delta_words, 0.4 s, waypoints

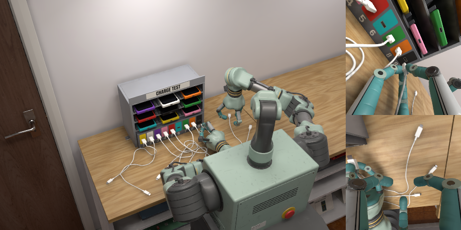R 227 1166 1293, 0 100 0, 97 0 -23, 48, tips 0 -32 132, 28 16 132, -28 16 132. L 102 1204 1287, -41 12 90, -5 -99 11, 2, tips 0 13 145, 4 -5 144, -5 -5 144. Base. Camera 1253, -2 66 75, 100 3 0

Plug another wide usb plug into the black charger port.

R near 1 tipaway 0 open 1t500500500i500500500m500500500 L left 7 away 15 tipnear 3 ccw 2 tipleft 2 open 42t500466474i465523458m536523459 B500500500
